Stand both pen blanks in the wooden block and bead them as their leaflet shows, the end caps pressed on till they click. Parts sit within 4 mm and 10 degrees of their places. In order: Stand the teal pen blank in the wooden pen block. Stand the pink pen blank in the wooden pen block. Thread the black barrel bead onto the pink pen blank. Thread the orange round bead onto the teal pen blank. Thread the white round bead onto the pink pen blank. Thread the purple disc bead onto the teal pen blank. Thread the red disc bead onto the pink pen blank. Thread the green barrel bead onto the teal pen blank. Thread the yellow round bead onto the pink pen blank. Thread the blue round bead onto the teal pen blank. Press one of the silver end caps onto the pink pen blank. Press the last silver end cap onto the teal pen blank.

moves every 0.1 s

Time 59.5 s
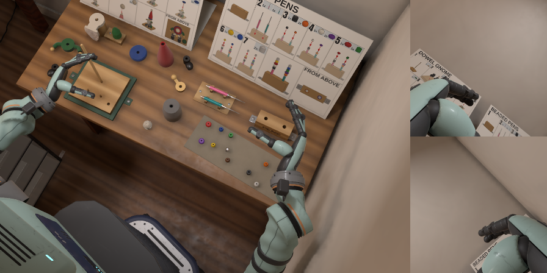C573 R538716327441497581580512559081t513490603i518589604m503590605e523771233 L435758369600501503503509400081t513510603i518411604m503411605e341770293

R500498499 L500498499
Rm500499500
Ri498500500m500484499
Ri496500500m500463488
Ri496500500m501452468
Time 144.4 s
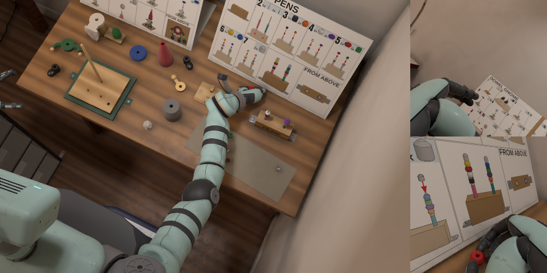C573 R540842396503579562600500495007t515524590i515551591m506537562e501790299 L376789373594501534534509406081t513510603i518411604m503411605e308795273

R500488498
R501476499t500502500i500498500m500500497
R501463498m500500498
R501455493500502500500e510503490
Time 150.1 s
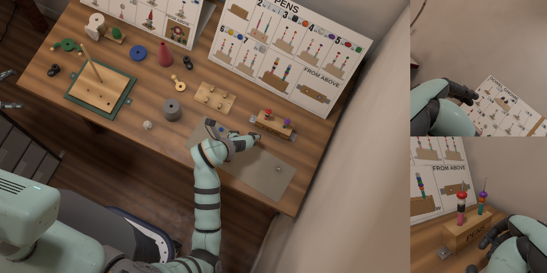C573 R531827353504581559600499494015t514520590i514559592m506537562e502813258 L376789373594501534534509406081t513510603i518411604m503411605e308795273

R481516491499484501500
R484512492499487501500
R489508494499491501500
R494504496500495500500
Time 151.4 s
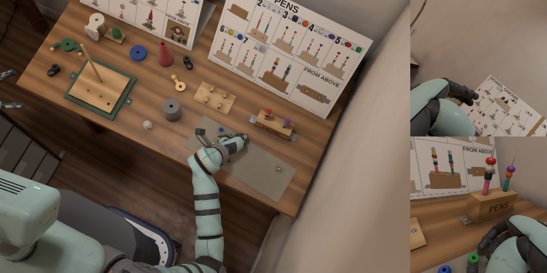C573 R524840356494582558599500511012t514522590i514557592m506536562e505812254 L376789373594501534534509406081t513510603i518411604m503411605e308795273

R500504501
R500500499
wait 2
Rt500503500i500497500
Rt501505500i501495500
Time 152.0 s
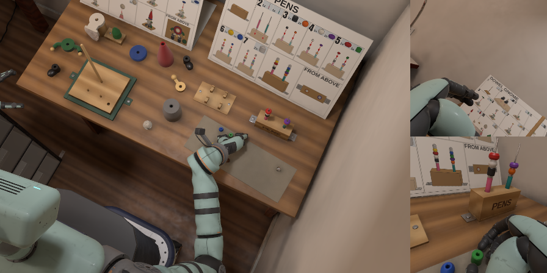C573 R524841356494581558599500511012t514522590i514557591m506537563e505813254 L376789373594501534534509406081t513510603i518411604m503411605e308795273

hold
Ri500495500
Ri500495500
Rt500501500i500495500
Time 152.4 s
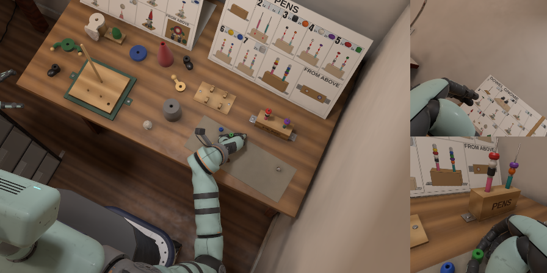C573 R524841356494582558599500511005t515526590i515551592m506537563e505813254 L376789373594501534534509406081t513510603i518411604m503411605e308795273

Rt500502500i501495500
Rt499500499i500499499m500500499
Rt500502498i501498498m500500497
hold
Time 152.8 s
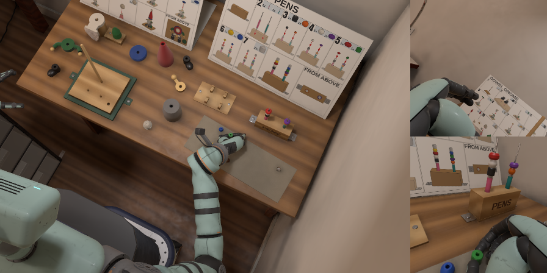C573 R524841356494581558599500511004t514526590i515549592m506537562e505813254 L376789373594501534534509406081t513510603i518411604m503411605e308795273

R500497499t501505499i501496499m500500497
R500491499i500496499m500500497
R503482499
R514473499500504500500m500500497
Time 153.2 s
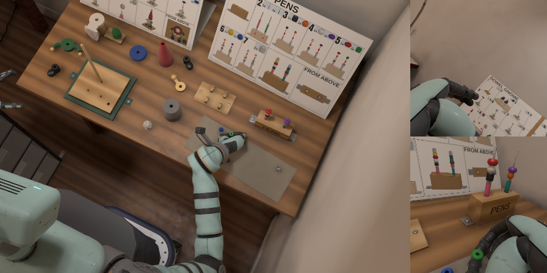C573 R524838356494581558599500511003t515527590i515549592m506537558e505812254 L376789373594501534534509406081t513510603i518411604m503411605e308795273

R525466498500508500500e507495511
R534464498500511500500m500500497e509493514
R540465497500513500500e508491518
R543465497500514500500e508490520
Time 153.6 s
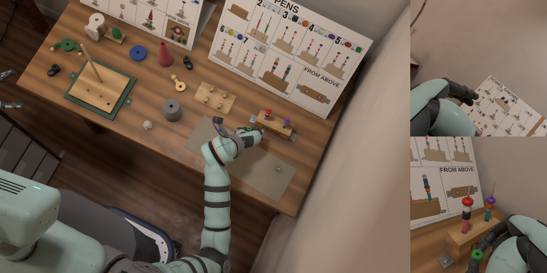C573 R539823356502582558600500496003t515527591i515549592m506537555e508810260 L376789373594501534534509406081t513510603i518411604m503411605e308795273

R542465497500514500500e509488522
R540466497500513499500e510486522
R538469498500512499500e510485521
R529476498500509500500e508488517
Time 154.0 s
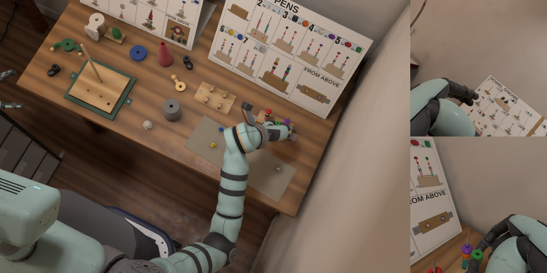C573 R557809355513582556597500477003t515527591i515549592m506537554e513804269 L376789373594501534534509406081t513510603i518411604m503411605e308795273

R518484498500506500500e505492511
R508492499500504499500
R502496499
hold
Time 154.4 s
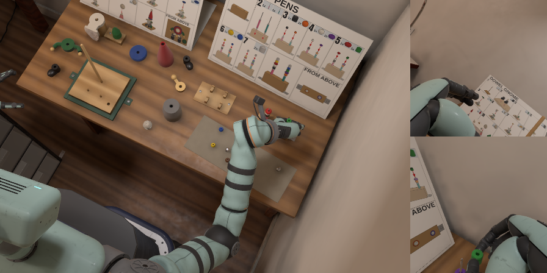C573 R562805355517582555596500471003t515527591i515549592m506537554e514801272 L376789373594501534534509406081t513510603i518411604m503411605e308795273

hold
R501500504
R503501509
R503501510
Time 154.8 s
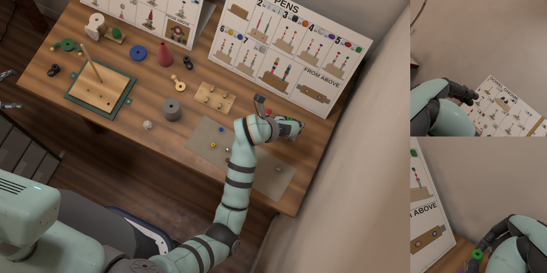C573 R563806357517582555596500471003t515527591i515549592m506537554e514800274 L376789373594501534534509406081t513510603i518411604m503411605e308795273

R502501508
R501501503
R500501500
R500502499
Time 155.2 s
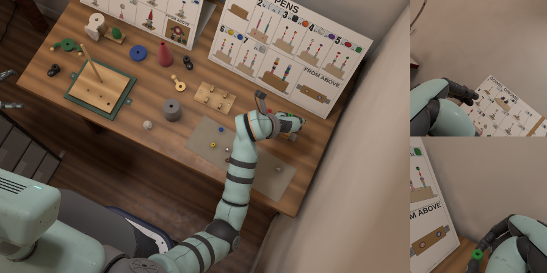C573 R563807360517582555596500471003t515527591i515549592m506537554e514800275 L376789373594501534534509406081t513510603i518411604m503411605e308795273

R500504499
R500505499
R499506499
R499509499
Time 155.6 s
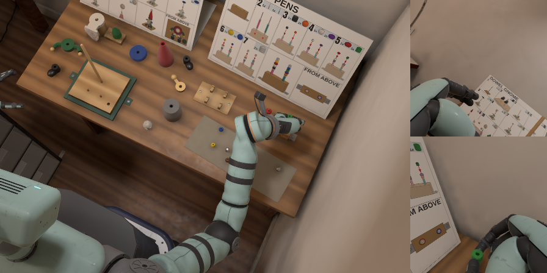C573 R563809360517582555596500471003t515527591i515549592m506537554e514800275 L376789373594501534534509406081t513510603i518411604m503411605e308795273

R500512498
R500510498
R500507499
R500504499e503499498
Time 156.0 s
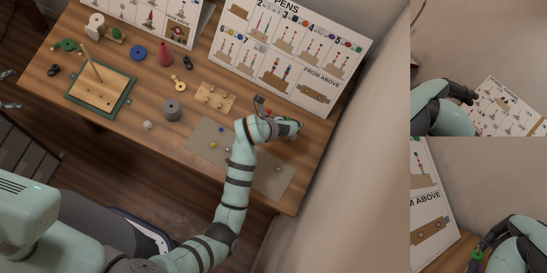C573 R563814359517582555596500471003t515527591i515549592m506537554e514801273 L376789373594501534534509406081t513510603i518411604m503411605e308795273

R500502499
hold
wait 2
Rt500502499i500498499
Rt500500499i500499500
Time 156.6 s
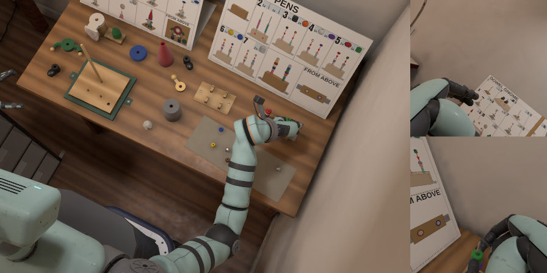C573 R563815359517582555596500471003t515527591i515549592m506537554e514801273 L376789373594501534534509406081t513510603i518411604m503411605e308795273

Rt500499500i500501500
Rt500498500i500502500
R499499499t500498500i500503499
Rt500497500i500503499
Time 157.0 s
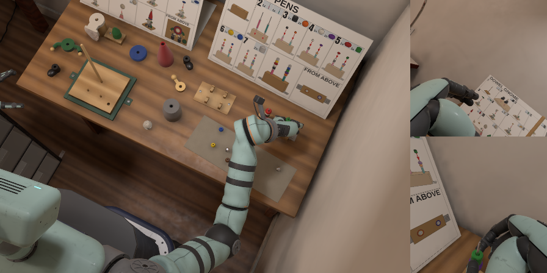C573 R563815359517582555596500471006t515525590i515551592m506537554e514801273 L376789373594501534534509406081t513510603i518411604m503411605e308795273

Rt499495500i499507500m500500503
Rt499497500m500500505
Rm500500505
Rm499500505
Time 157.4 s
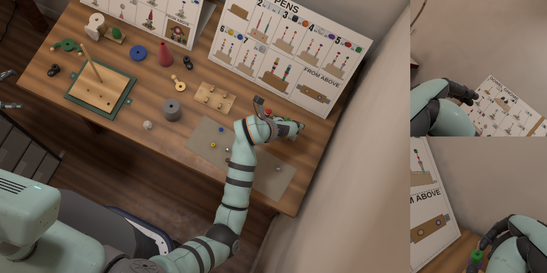C573 R563815359517582555596500471013t514521590i514557592m506536559e514801273 L376789373594501534534509406081t513510603i518411604m503411605e308795273

R499498495
R497497489
R492498484500498500500m500500501
R486500481500495500500
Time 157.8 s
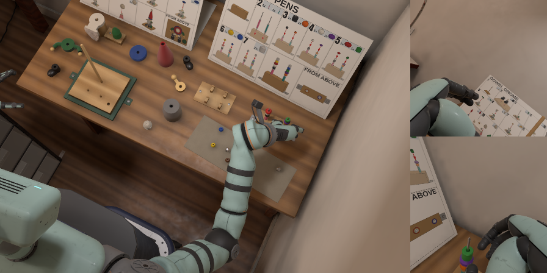C573 R561815356516581556596500472013t514521590i514558592m505536562e513803269 L376789373594501534534509406081t513510603i518411604m503411605e308795273

R479504483500490500500
R474508489499486500500e501507472
R471510492499483500500
R468511494500481500500
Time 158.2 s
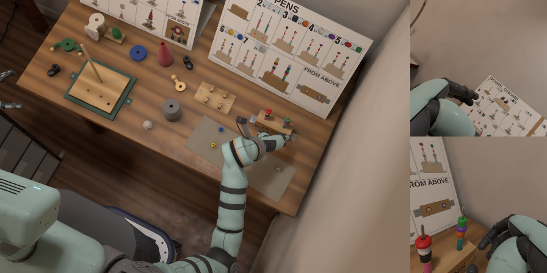C573 R550818350506582557600499491013t514521590i514558592m505536562e513807257 L376789373594501534534509406081t513510603i518411604m503411605e308795273

R468511494500481501500
R468511493499481501500
R468511493499481500500
R468511494500481500500e506496478
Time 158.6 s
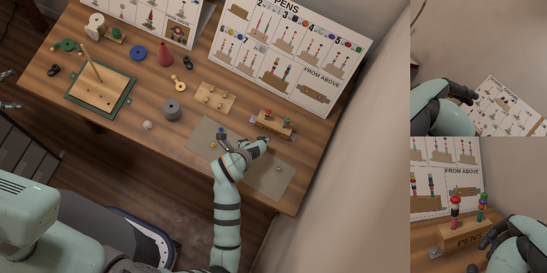C573 R536824347490583555598499519013t514521590i514558592m505536562e514808246 L376789373594501534534509406081t513510603i518411604m503411605e308795273

R468511494500481501500e508495480
R468511494500481501500e507494482
R469510494500482501500
R470509494499483501500
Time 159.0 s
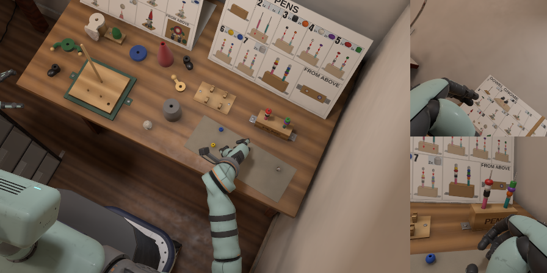C573 R522829345475583551589499545013t514521590i514558592m505536562e516806238 L376789373594501534534509406081t513510603i518411604m503411605e308795273

R475508495499485500500
R483505497500489500500
R491502498500494501500
R496500499
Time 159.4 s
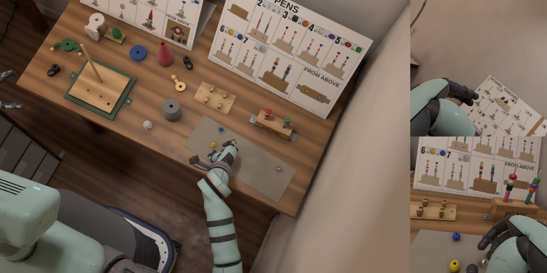C573 R514832343467583545581500559013t514521590i514558592m505536562e518805236 L376789373594501534534509406081t513510603i518411604m503411605e308795273

R499499499500499500500
hold
hold
R498502503
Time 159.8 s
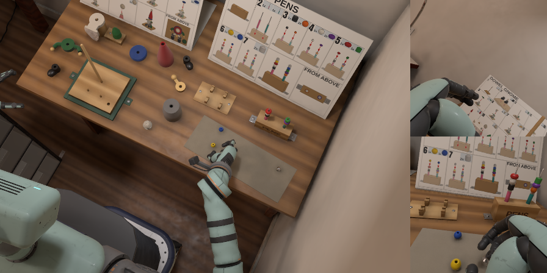C573 R513832343467583545580500559013t514521590i514558592m505536562e518804236 L376789373594501534534509406081t513510603i518411604m503411605e308795273

R495507507
R493513510
R492517512
R494515509
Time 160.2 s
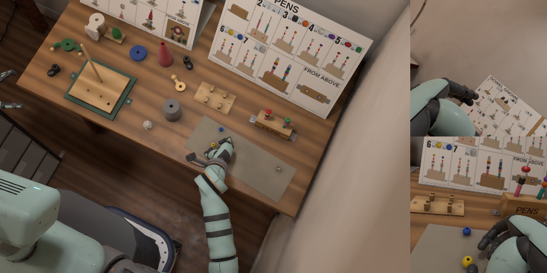C573 R510838347467583545580500559013t514521590i514558592m505536562e515807240 L376789373594501534534509406081t513510603i518411604m503411605e308795273

R496510504
R498505501
hold
hold
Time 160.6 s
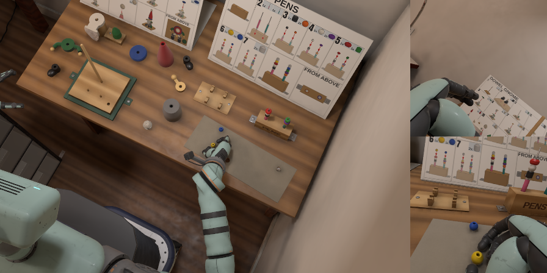C573 R510841349467583545580500559013t514521590i514557592m505536562e513809241 L376789373594501534534509406081t513510603i518411604m503411605e308795273

hold
Rt501505500i501495500
hold
Ri501495500
Ri500495500
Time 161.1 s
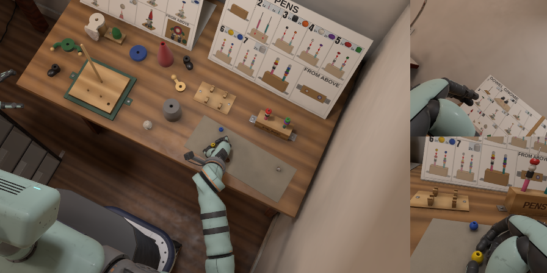C573 R510841349467583545580500559007t515525590i515553592m505536562e513809241 L376789373594501534534509406081t513510603i518411604m503411605e308795273

Ri500495500
Rt499501500i500495500
Rt499499499i500499499
Rt500501499i501498498m500500499
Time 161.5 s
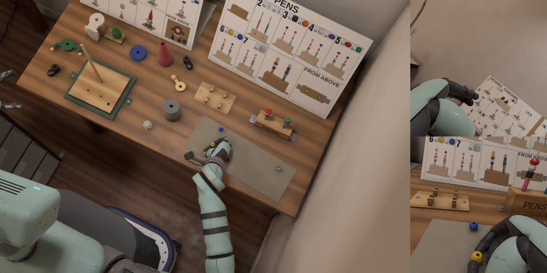C573 R510841349467583545580500559005t514525591i515549592m505536562e513809241 L376789373594501534534509406081t513510603i518411604m503411605e308795273

R500495499m500500497
R500487499i500498499
R505479501501504500500t501502499m500500497e504497503
R512475503500510500500i500498500
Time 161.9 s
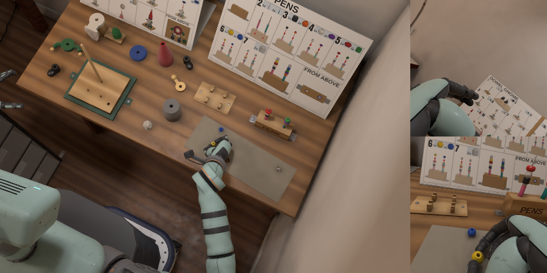C573 R510837349468583546582500557004t515526590i515549591m505536559e514808241 L376789373594501534534509406081t513510603i518411604m503411605e308795273

R517475505500514500500
R521477507500517500500m500500499
R523479507500519500500
R523480507500520500500t500502500i500497499
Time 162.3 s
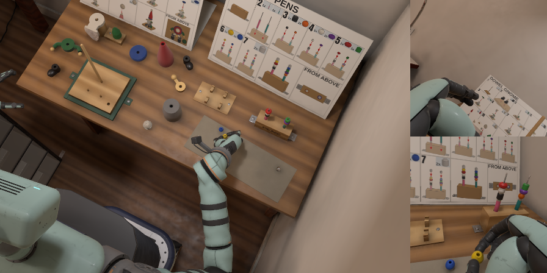C573 R520827352479583552593501536004t515526590i515549592m505536558e510810248 L376789373594501534534509406081t513510603i518411604m503411605e308795273

R523480507500520499500t500503500m500501499
R524479507500519499500i501496498e492501528
R524479508500520499500t500505498m500501498e493499530
R524479508500520499500i501496498m500500498
